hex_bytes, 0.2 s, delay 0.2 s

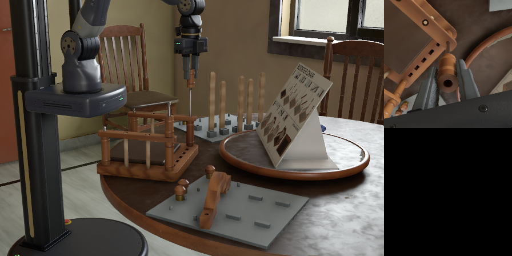R -2 264 1579, 0 100 0, 70 0 71, 24. Base. Camera 535, 0 27 96, 100 -1 0

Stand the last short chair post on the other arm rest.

8028019A3800800800FE2800800800
